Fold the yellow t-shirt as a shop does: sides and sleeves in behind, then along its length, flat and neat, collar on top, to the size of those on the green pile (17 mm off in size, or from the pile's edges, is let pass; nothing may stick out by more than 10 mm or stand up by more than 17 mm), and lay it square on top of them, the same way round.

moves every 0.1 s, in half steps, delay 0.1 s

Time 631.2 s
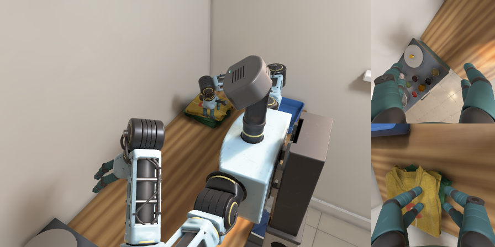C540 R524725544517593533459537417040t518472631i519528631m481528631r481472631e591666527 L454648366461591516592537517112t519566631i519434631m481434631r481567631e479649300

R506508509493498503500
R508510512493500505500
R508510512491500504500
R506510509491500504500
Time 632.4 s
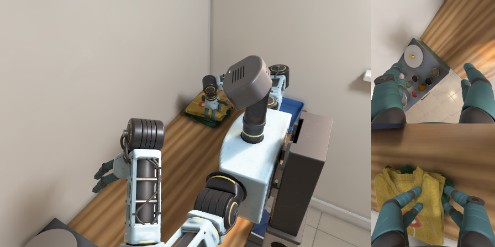C540 R526731547513596525458528414041t518471631i519528631m481528631r481471631e594667526 L454648366461591516592536517112t519566631i519434631m481434631r481567631e479649300

R502508498
R500506498
R500506500t500501500i500498500m500499500r500501500
R502504500t500504499i500493499m500493499r500507499
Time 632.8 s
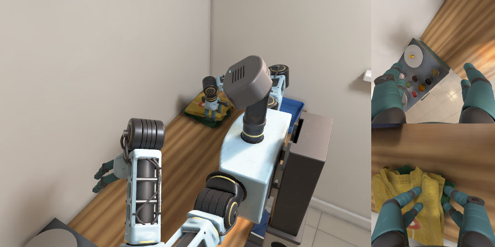C540 R526733547513596525458528414041t518471631i519528631m481528631r481471631e594667526 L454648366461591516592537517112t519566631i519434631m481434631r481567631e479649300

R504504503t500507498i500489497m500489497r500512497
Rt500507498i500489497
R503502505t500506499i500490498m500492498r500509498
R503502505t500502500i500497500m500498500r500503500
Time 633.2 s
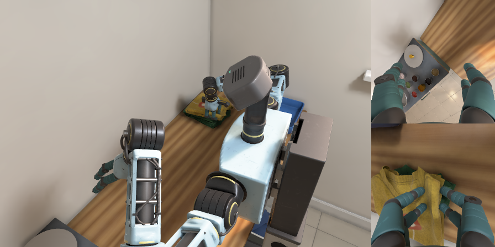C540 R526733548513596525458528414025t518478629i519519629m481518629r481480629e594667526 L454648366461591516592536517112t519566631i519434631m481434631r481567631e479649300

Rt500501501
R504502503t500502501i500498501m500498501r500502501
R506502503i500497500m500497500r500503500
R505502505t500504500i500495499m500495499r500505499
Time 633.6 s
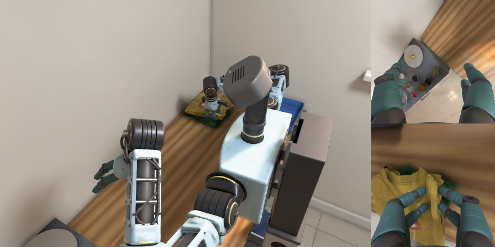C540 R526733548513596525458528414020t518481630i519517630m481517629r481483629e594667526 L454648366461591516592536517112t519566631i519434631m481434631r481567631e479649300

R505502505t500505499i500493498m500493498r500507498
R503502505
R503504505t500503499i500495499m500495499r500505499
R503504505t500503499i500496499m500496499r500505499
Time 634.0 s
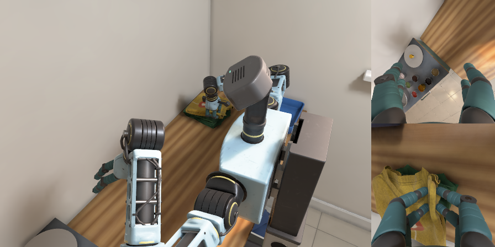C540 R527733549513596525458528414010t518485629i519511628m481512628r481487628e595667526 L454648366461591516592537517112t519566631i519434631m481434631r481567631e479649300

hold
R506504503m500496500
R505504505t500502500
Ri500497499r500504499
